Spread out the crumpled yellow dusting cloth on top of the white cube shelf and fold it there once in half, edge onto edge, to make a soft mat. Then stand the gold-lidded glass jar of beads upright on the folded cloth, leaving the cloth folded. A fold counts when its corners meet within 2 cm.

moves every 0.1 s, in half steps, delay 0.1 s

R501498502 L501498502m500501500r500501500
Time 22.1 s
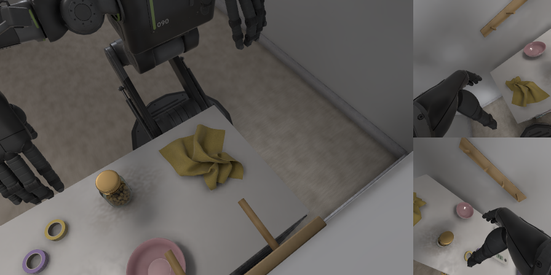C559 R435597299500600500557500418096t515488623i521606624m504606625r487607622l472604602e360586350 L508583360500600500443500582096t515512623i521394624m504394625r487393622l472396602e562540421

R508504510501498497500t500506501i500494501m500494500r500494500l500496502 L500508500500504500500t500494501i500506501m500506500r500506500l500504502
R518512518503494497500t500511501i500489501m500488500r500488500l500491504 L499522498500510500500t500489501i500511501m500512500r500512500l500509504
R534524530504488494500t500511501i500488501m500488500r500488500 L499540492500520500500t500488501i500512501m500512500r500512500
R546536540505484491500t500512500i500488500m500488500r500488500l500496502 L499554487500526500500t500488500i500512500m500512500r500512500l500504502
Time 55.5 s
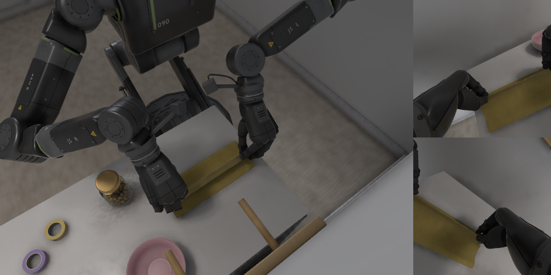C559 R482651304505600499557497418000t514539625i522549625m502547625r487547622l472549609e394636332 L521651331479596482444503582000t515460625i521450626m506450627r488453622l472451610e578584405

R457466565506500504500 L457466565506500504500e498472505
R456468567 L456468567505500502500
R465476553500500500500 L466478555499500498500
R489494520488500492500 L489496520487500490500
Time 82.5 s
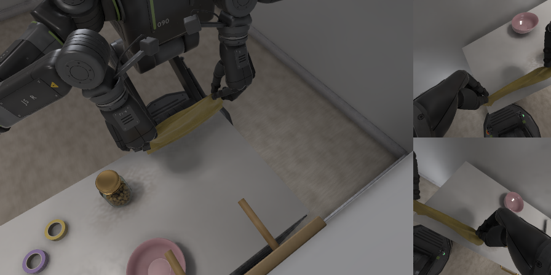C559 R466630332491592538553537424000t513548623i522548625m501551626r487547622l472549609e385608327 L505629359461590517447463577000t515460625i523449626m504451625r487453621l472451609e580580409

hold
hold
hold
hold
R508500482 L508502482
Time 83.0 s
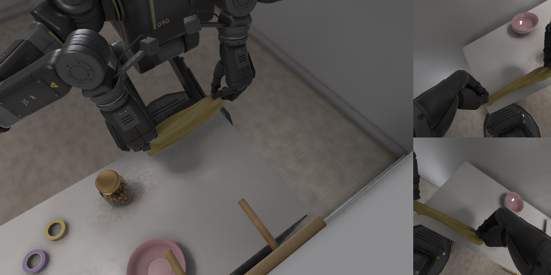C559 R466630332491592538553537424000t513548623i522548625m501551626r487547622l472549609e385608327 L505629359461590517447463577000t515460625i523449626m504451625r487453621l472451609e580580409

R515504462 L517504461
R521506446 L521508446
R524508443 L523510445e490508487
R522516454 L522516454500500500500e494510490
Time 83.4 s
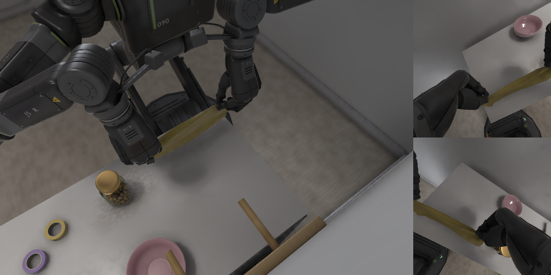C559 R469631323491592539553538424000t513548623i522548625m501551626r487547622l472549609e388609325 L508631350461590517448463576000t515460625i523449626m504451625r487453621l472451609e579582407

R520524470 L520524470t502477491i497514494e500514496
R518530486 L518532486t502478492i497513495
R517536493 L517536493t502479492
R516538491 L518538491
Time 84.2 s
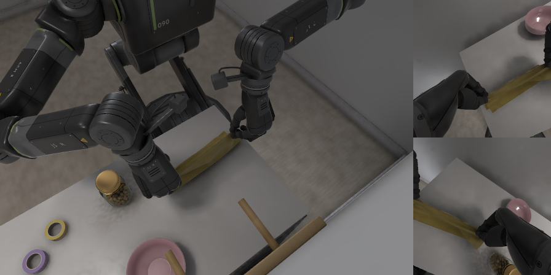C559 R477646313489591540552540424000t513548623i522548625m501551626r487547622l472549609e394616323 L516646340460589519448460576000t514460625i521448626m504451625r487453621l472451609e580591406

R522538474 L522540474503500501500
R523536471501500502500 L523538471
R523532471501502502500 L521534472501500502500
R519530473 L521530472e490514491
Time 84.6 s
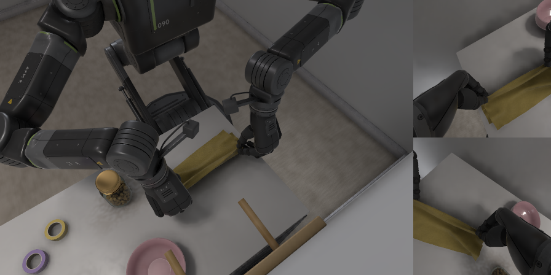C559 R482655306488590542552542425000t513548623i522548625m501551626r487547622l472549609e399620322 L521655333459589521449459575000t514460625i521448626m504451625r487453621l472451609e579596404

R516524476500500500500 L517524478
R510512487 L510512487500498500500t503477491i499514494
Lt502479492i499514495
hold
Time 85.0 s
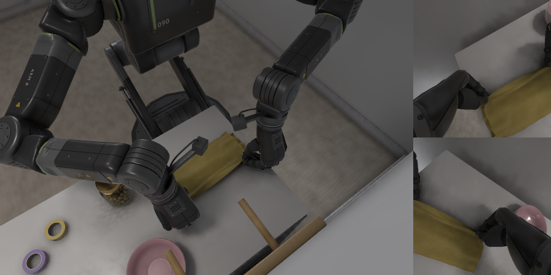C559 R484659302488590542551542425000t513548623i522548625m501551626r487547622l472549609e403622322 L524659329458588521449458575000t515460625i522448626m504451625r487453621l472451609e577599403

hold
hold
R507498501 L508498503
R513498501 L514498503
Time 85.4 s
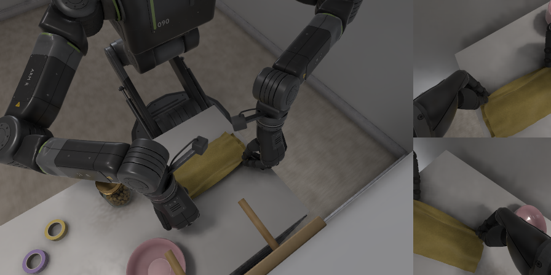C559 R484659302488590542551542425000t513548622i522548625m501551626r487547622l472549609e403622322 L524659329458588521448458575000t515460625i522448626m504451625r487453621l472451609e577599403

R517496504 L516498502
R515496505 L514498503
R510498503 L510498503
R503498501
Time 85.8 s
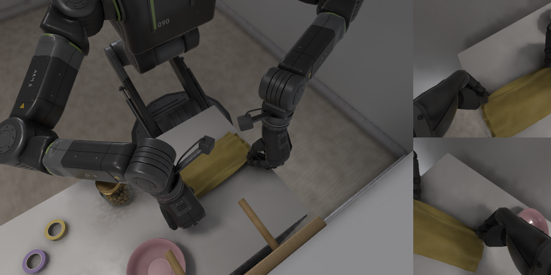C559 R488659302488590542551542425000t513548622i522548625m501551626r487547622l472549609e406622321 L527659329458588521448458575000t515460625i522448626m504451625r487453621l472451609e578599404

hold
hold
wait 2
R500480500494500496500 L501480502492500497500
R499460498485500491500 L499460498485500491500
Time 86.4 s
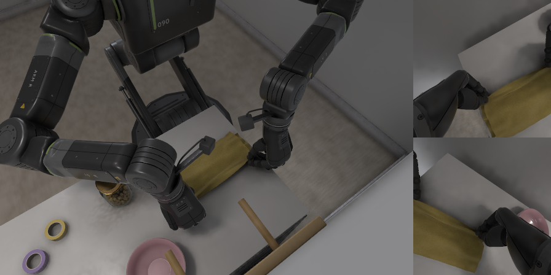C559 R488659302488590542551542425000t513548622i522548625m501551626r487547622l472549609e406622321 L527659329458588521448458575000t515460625i522448626m504451625r487453621l472451609e579599404

R500438494477500486500 L498438496476500484500
R500430494471500482500e468474502 L500428494473500481500
R499428492468500479500 L501428491469500478500
R501438493468500479500 L501438491468500479500e500460504
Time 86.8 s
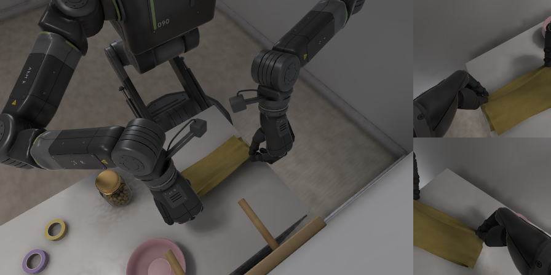C559 R488649300497596528555525420000t513548622i522548625m501551626r487547622l472549609e401618322 L527649327467594507445475580000t515460625i522448626m504451625r487453621l472451609e580593406

R501450493467500481500 L501450491466502479500e504468509
R501458493467500483500 L501460493467502481500
R501464493467500483500 L501466493469500482500
R503468492465500482500 L501468493467500481500
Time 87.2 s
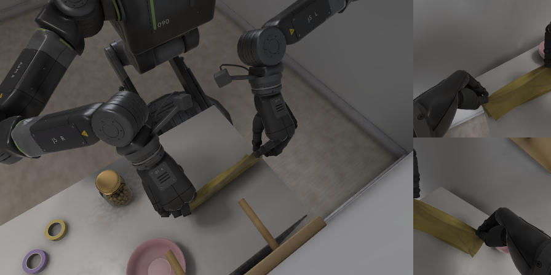C559 R489638297511599504556497417000t513548622i522548625m501551626r487547622l472549609e395616323 L528638324482597484444503583000t515460625i522448626m504451625r487453621l472451609e580586407

R503468492467502483500 L503468492467500481500
R501470493470502484500 L503472492471500482500
R502476495476500488500 L502478495478500487500e497494497
R501484497482500492500 L501484497484500492500
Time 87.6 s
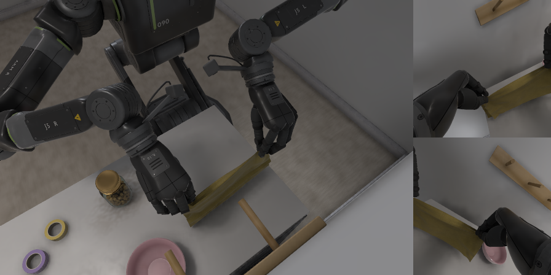C559 R489631294523595481554471421000t513548622i522548625m501551626r487547622l472549609e389616326 L529631321495593462446529579000t515460625i522448626m504451625r487453621l472451609e580585408

R502490499491500495500 L500490500491500495500
hold
hold
hold
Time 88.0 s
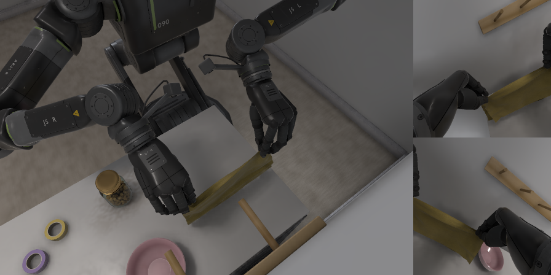C559 R490629293527592473552463423000t513548622i522548625m501551626r487547622l472549609e388617327 L529629320499590456448538577000t515460625i522448626m504451625r487453621l472451609e580584407

hold
hold
hold
hold
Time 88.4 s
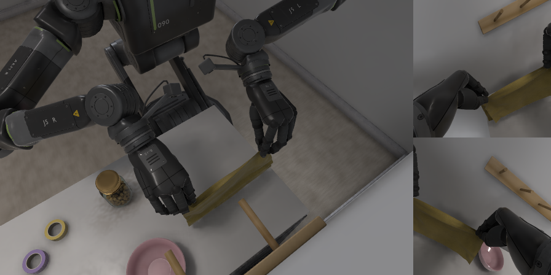C559 R490629293527593473552463423000t513548622i522548625m501551626r487547622l472549609e388617327 L529629320499590456448537577000t515460625i522448626m504451625r487453621l472451609e580584407

hold
hold
hold
hold
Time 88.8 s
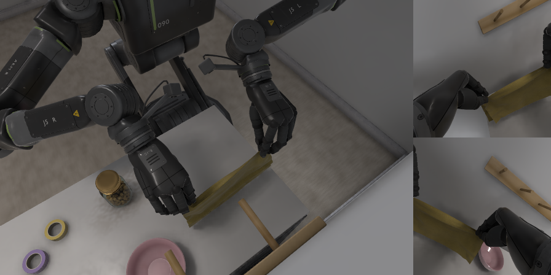C559 R490629293527593474552463423000t513548622i522548625m501551626r487547622l472549609e388617327 L529630320499590456448537577000t515460625i522448626m504451625r487453621l472451609e580584407

R489500522 L489500522
R475502540 L477502539
R467502552501500502500 L469502551501500502500e497498499
R466502555 L466502555e494494496
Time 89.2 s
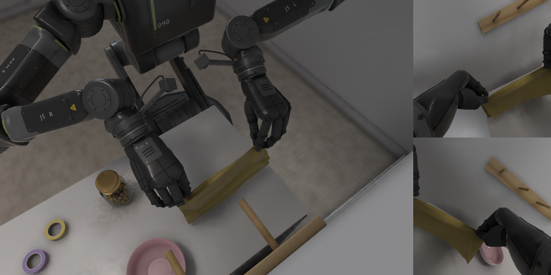C559 R487630298527593473552463423000t513548622i522548625m501551626r487547622l472549609e385616328 L526630325499590456448537577000t515460625i522448626m504451625r487453621l472451609e580585407

R468502550 L468502550
R473504541501500502500 L473504541
R486500525 L486500523
L497500510503500501500
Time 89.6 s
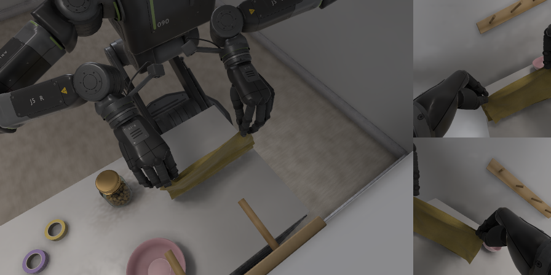C559 R480631307526593474553463423000t513548622i522548625m501551626r487547622l472549609e378612332 L520631334499590456447537577000t515460625i522448626m504451625r487453621l472451609e579584406

Ri496480490
hold
hold
hold
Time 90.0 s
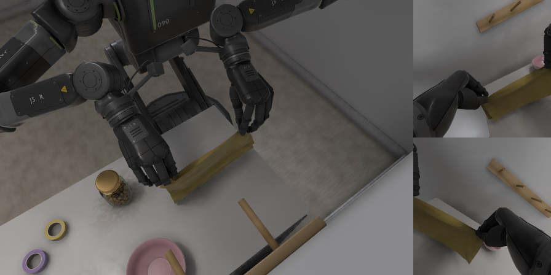C559 R480631308526593474553464423000t513548622i522548625m501551626r487547622l472549609e377612333 L520631334498590457447535577000t515460625i522448626m504451625r487453621l472451609e579584406

hold
hold
hold
hold
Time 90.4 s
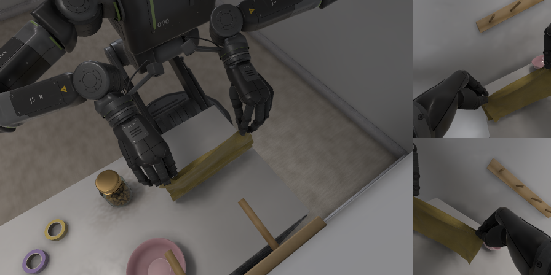C559 R480631308526593474553464423000t513548622i522548625m501551626r487547622l472549609e377612333 L520631334498590457447536577000t515460625i522448626m504451625r487453621l472451609e579584406

hold
hold
hold
hold
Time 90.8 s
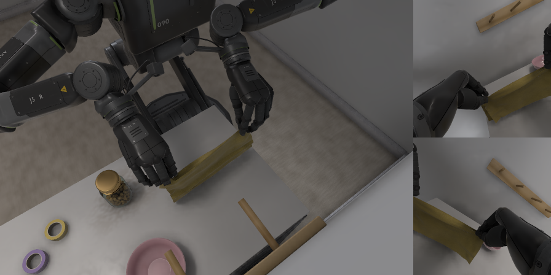C559 R480631308526593474553464423000t513548622i522547625m501551626r487547622l472549609e377612333 L520631334498590457447536577000t515460625i522448626m504451625r487453621l472451609e579584406

hold
hold
hold
hold
hold
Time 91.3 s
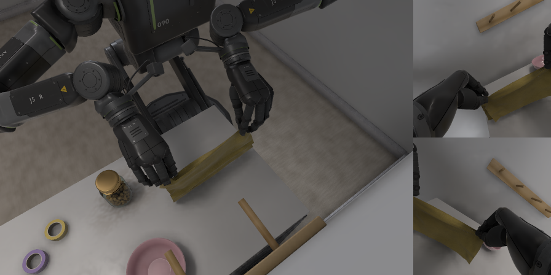C559 R480631308526593474553464423000t513548622i522547625m501551626r487547622l472549609e377612333 L520631334498590457447536577000t515460625i522448626m504451625r487453621l472451609e579584406

hold
hold
hold
hold
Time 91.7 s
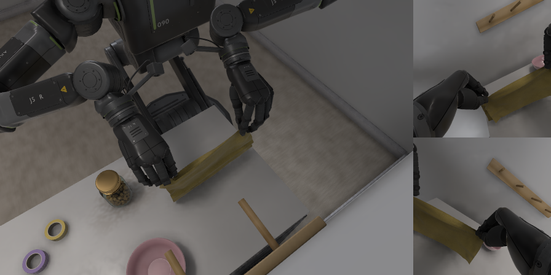C559 R480631308526593474553464423000t513548622i522547625m501551626r487547622l472549609e377612333 L520631334498590457447536577000t515460625i522448626m504451625r487453621l472451609e579584406

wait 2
R501504502 L500504504
R501512502 L500512504
R504518505 L504518505
R507518508 L507520508
R505518511 L504520509e503508501
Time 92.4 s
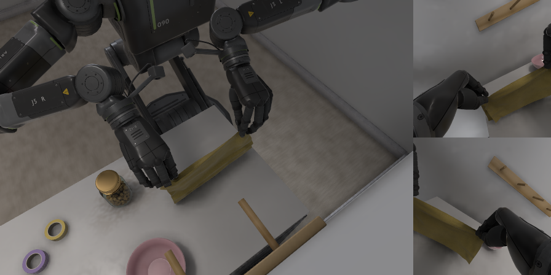C559 R480634308526593474553464423000t513548622i522547625m501551626r487547622l472549609e377613333 L520634335498590457447535577000t515460625i522448626m504451625r487453621l472451609e579586406

R501518508500500500500 L501518508e499506498
R505516496503500503500 L505516496503500501500e499508498
R514516481506500504500 L514516481506500504500e506508504
R519512473509500507500 L522512474509500507500
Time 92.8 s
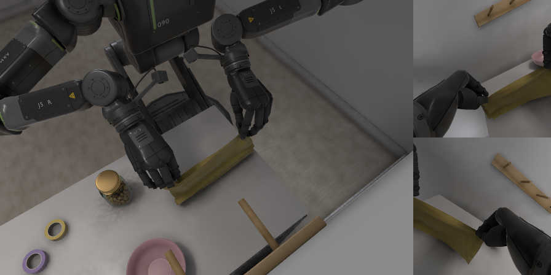C559 R481638308525593475553465423000t513548622i522547625m501551626r487547622l472549609e378615333 L520638335498591458447535577000t515460625i522448626m504451625r487453621l472451609e580588406

R520512475512500508500 L522512474510500509500
R516514481513498510500e526502483 L516514481512500508500
R513518484512496513500 L514518486515500509500
R514524481515494516500 L513524484519500514500
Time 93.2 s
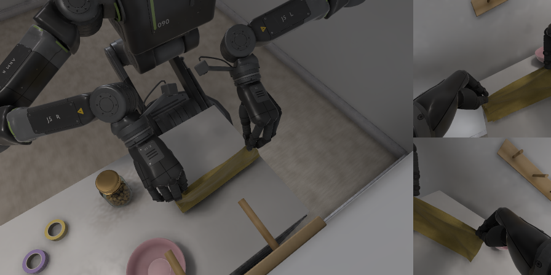C559 R485642303520597483555475420000t513548622i522547625m501551626r487547622l472549609e384617329 L524642330493593465446526580000t515460625i522448626m504451625r487453621l472451609e581590407

R517532478521494520500 L518532480523500519500
R518534475524494523500 L520536475523500521500e500514500
R520534475522492523500 L522534474523500521500t502475490i497515494m500506497e496512495
R522532474522492521500 L520532475523500521500t503472488i497517493e495514493
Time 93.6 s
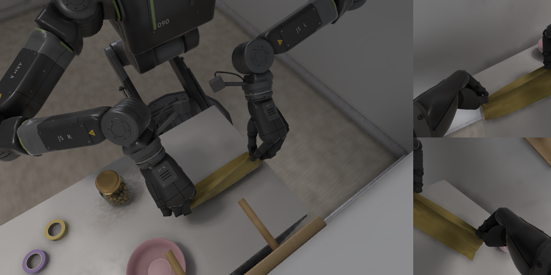C559 R488649299506600498561495421000t513548622i522547625m501551626r487547622l472549609e392619325 L527649326481596480443506582000t515460625i522448626m504451625r487453621l472451609e582592408

R522530474522492523500 L522530474523500521500t504469486i498519492m501508496
R522526474521494524500 L524528473523498521500t505465482i499521490m502508495
R523524476520494522500 L523526476523498519500t505462480i497522489m502509495
R518520480515494516500 L516520481517500515500t504463481i497522490
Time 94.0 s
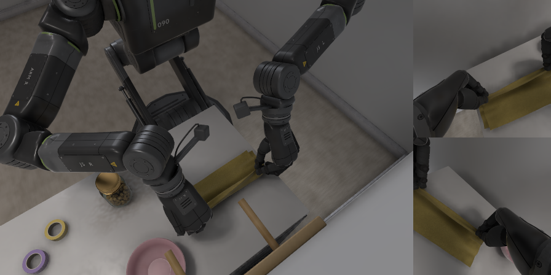C559 R492656293489598515564519426000t513548622i522547625m501551626r487547622l472549609e406620321 L531656320466594498444482581000t515460625i522449626m504451625r487453621l472451609e580596406

R512514487509496511500 L512514487511500511500t504467484i497521490m500509495
R507506495505498507500 L507506495507500506500t502475490i498517493m499507497
Lt501480492i498514494m498505497
hold
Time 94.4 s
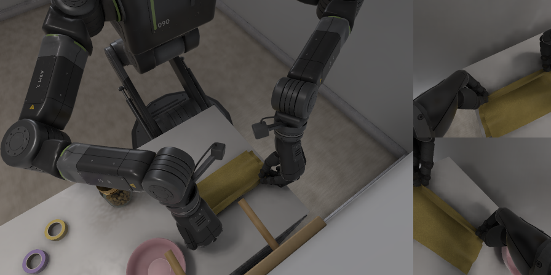C559 R494659290479595523564531430000t513548622i522547625m501551626r487547622l472549609e414620319 L533659317458590507446469578000t515459625i520447626m505450625r487453621l472451609e578599404

Lt502479492
L501498502m501505498
Rt506529484i497482491m504489494r500501500 Lt501480492i498514494m501504498
R499496503t504510496i499498499m502502499r498514503l496511503 L501496502t500490496i499505498m501497500r499493501l498494501
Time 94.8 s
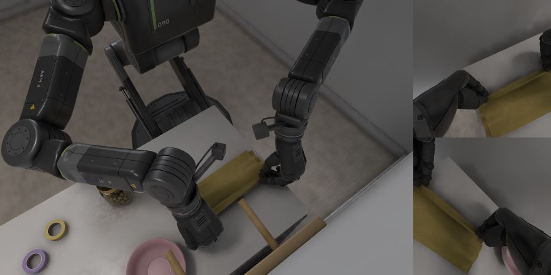C559 R494659290479595523564531430000t513548622i522547625m501551626r487547622l472549609e414620319 L533659317458591507446469578000t516459625i522447626m504451625r487453621l472451609e578599403

R500494500t501473504i501529504m501527501r498532503l497529502 L501494502t499508499i499491500m500488500r499483501l498485501
R504494498t500451503i500547501m500538500r498544500l502537499 L502494499t499518500i499483500m500477502r500481501l501481500
R507494495t501452502i500540499m501538498r502530498l502531496 L505496496t499521500i499483500m500481500r501483500l501485499
R510496492t501471498m501521498 L509496490t500513500i500489499r501491499
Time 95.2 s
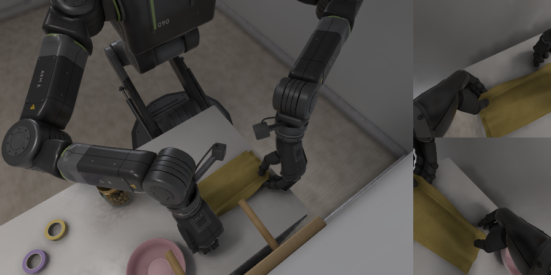C559 R495658290480595523564531430053t514515627i522581629m503584628r485586624l470584611e415620319 L534659316458591507446469578021t515470625i521435626m504434626r487435622l471434610e578599403

R514500488i498514496r502508498l502509496 L511496485r500495499l501494499
R520498485t500496499i498511496m500502499l502507497 L516494481l501496500
R521494483i498509497 L515492479r500499500
R521488483 L515484479t500499500
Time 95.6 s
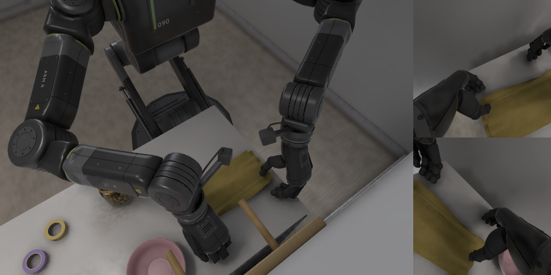C559 R498658286480595523564531430086t515497625i521600624m504596625r488597622l473595607e418620318 L536658313458591507446469578036t515479625i521428625m504428625r487428621l472426609e576600402

R516476487i500498501m500501500 L514476486t500499500
R506460500i501495502 L507460497e499478498
R494448511 L504450509m500501500e504470505
R482440518497500499500 L508440519e512468513
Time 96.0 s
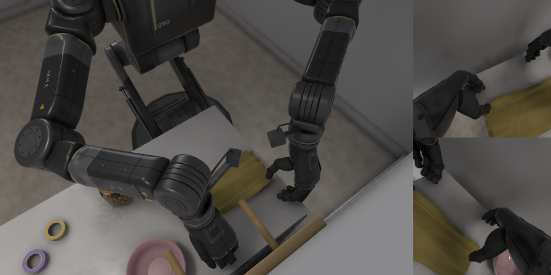C559 R500653284479595523564531430087t515497624i521598625m504597625r488597622l473598606e423618317 L538653310458590507446469578035t515478625i521428625m504428625r487428621l472426609e575598400

R467438524497498497500 L515438526e517470521
R446444531493496494500 L525444535
R430446535489494489500m500499500 L534444542
R417450540488492487500 L539448549
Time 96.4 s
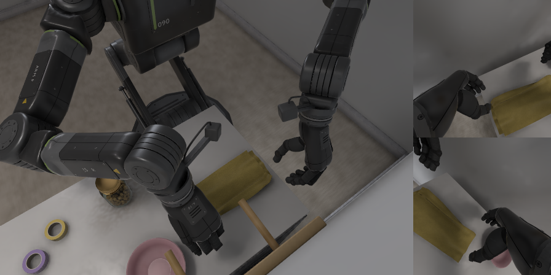C559 R491641289483597519566526430086t515497624i521597625m504597625r488597622l473598606e414613317 L542641316458591506446469578035t515478625i521428625m504428625r487428621l472426609e579591405

R410448543488492487500 L544446549
R408452544488492487500 L544448549
R408460544488492487500 L543452547
R410476543489494489500 L536460541e521480541
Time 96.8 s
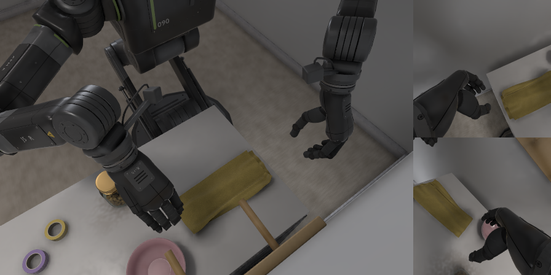C559 R473631297491599508572512432086t515497624i521597625m504597625r488597622l473598606e391610324 L551630326458591506446470578035t515478625i521428625m504429625r487428621l472426609e586587415

R409490541493496492500 L532468537
R411500540495496493500 L528474532
R416506538495496493500 L525480529
R434506533495498493500e427430596 L521484524
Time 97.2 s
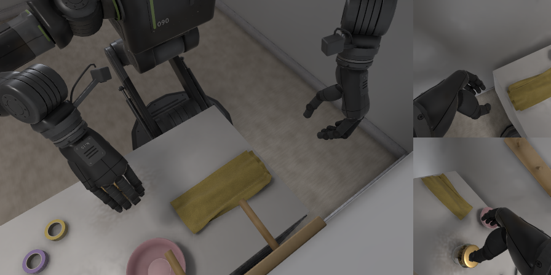C559 R454630305497600502575503434086t515497624i521597625m504597625r488597622l473598606e366600341 L558624333458591507446469578035t515478625i521428625m504429625r487428621l472426609e590584423

R455504522496498495500 L514488518
R479500511
hold
hold
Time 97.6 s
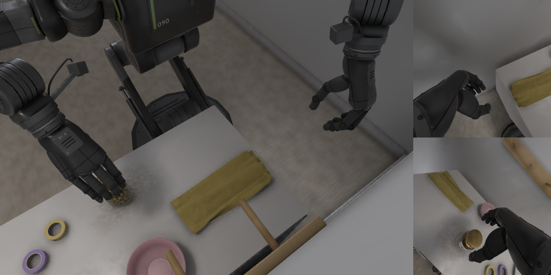C559 R446630309500600499576499435086t515497624i521597625m504597625r488597622l473598606e355589356 L560622336458591507446469578035t515478625i521428625m504429625r487428621l472426609e592583427

L501498502
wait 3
R499498503
hold
hold
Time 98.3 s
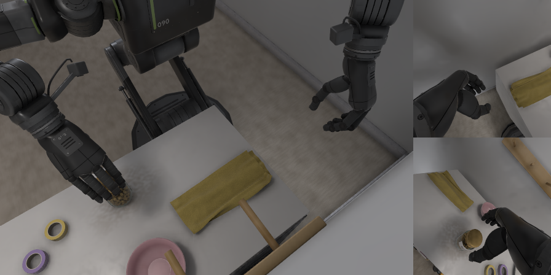C559 R446631309500600500576500435086t515497624i521597625m504597625r488597622l473598606e355589356 L560622335458591507446469578035t515478625i521428625m504429625r487428621l472426609e592583426

R502500504
R500520504
R499542503
R499556503
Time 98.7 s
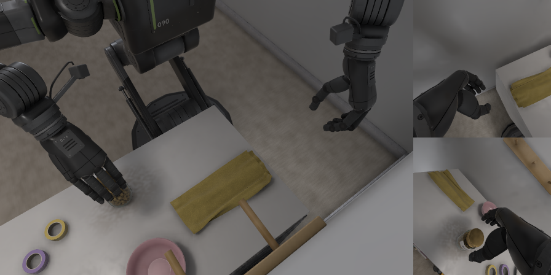C559 R445634309500600500576500435086t515497624i521597625m504597625r488597622l473598606e355589357 L560622335458591507446469578035t515478625i521428625m504429625r487428621l472426609e592583427

R499562503
R500558504500500500500
R498546505
R500524504
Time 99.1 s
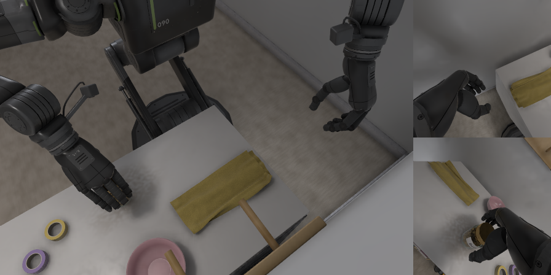C559 R445647309500600500576500435086t515497624i521597625m504597625r488597622l473598606e355588357 L560622335458591507446469578035t515478625i521428625m504429625r487428621l472426609e592583426

hold
R501498502
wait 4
R502498499
hold
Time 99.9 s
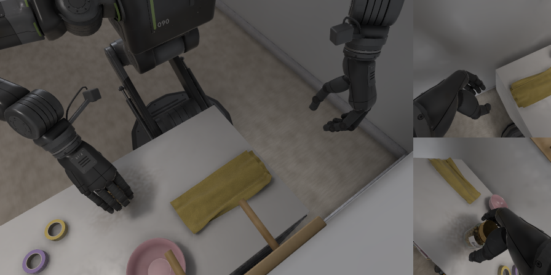C559 R445649309500600500576500435086t515497624i521597625m504597625r488597622l473598606e355588357 L560622335458591507446469578035t515478625i521428625m504429625r487428621l472426609e592583426

hold
hold
Rt500503500i500497500m500497500r500497500l500498501
Rt500508500i500491500m500491500r500492500l500493503
Rt500512500i500487500m500487500r500488500l500490503
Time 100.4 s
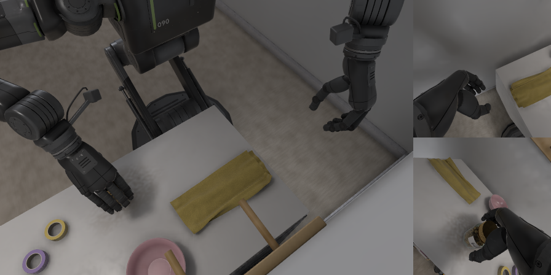C559 R445649309500600500576500435081t515499624i521595625m504595625r488596622l472597606e355589356 L560622335458591507446469578035t515478625i521428625m504429625r487428621l472426609e592583426

Rt500511500i500488500m500488500r500488500l500489502
Rt500511500i500489500m500489500r500488500l500492501
Rt500509500i500495500m500499500r500495500l500495500
Rt500498500i500499500m500500501r500495500l500495500
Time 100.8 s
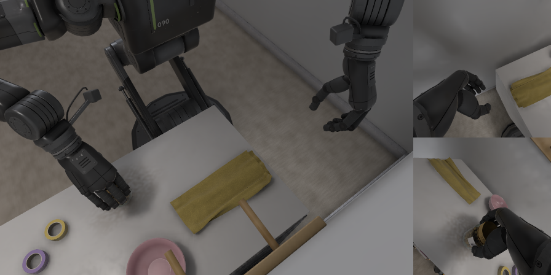C559 R445649309500600500576500435054t515511625i521580625m504581625r488580622l473583609e355589356 L560622335458591507446469578035t515478625i521428625m504429625r487428621l472426609e592583427

Rt501512499i500494500m500496500r500496500l500495500
Rt502526495i500486498m500492498r500497500
Rt503537490i499480496m500489497
R499494503t502533492i499482497
